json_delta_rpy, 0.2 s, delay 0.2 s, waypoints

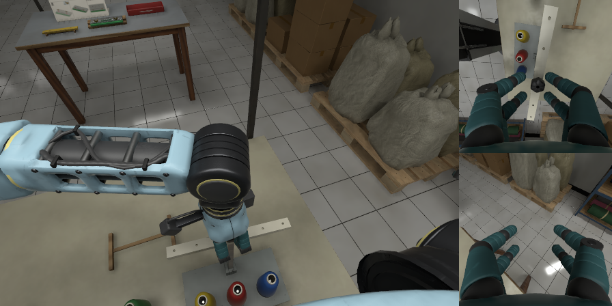R 181 -613 393, 46 -59 -66, -79 -62 0, 55, tips 19 -36 131, 19 36 131, -19 36 131, -19 -36 131. L 264 -71 364, 0 -1 -100, 100 3 0, 28, tips 18 22 131, 19 -22 131, -19 -22 131, -19 22 131. Base. Camera 123 -30 783, 59 -22 -78, -35 -94 0

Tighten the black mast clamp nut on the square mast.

{"right": {"position": {"x": -0.2, "y": 1.0, "z": 0.6}, "rotation": {"roll": -0.1, "pitch": 0.2, "yaw": 0.1}, "thumb": {"thumb_x": 0.0, "thumb_y": -0.2, "thumb_z": 0.0}, "index": {"index_x": 0.0, "index_y": 0.4, "index_z": 0.0}, "middle": {"middle_x": 0.0, "middle_y": 0.0, "middle_z": 0.1}, "ring": {"ring_x": 0.0, "ring_y": -0.4, "ring_z": 0.0}}, "left": {"position": {"x": -6.1, "y": 95.7, "z": 16.7}, "rotation": {"roll": 0.2, "pitch": 0.1, "yaw": 0.0}, "grip": 0.26, "thumb": {"thumb_x": -0.2, "thumb_y": 0.6, "thumb_z": 0.1}, "index": {"index_x": 0.0, "index_y": -0.7, "index_z": 0.0}, "middle": {"middle_x": 0.0, "middle_y": -0.4, "middle_z": -0.4}, "ring": {"ring_x": 0.0, "ring_y": 0.6, "ring_z": 0.1}}, "base": {"forward": 0.0, "left": -0.2, "turn_left": 0.0}}
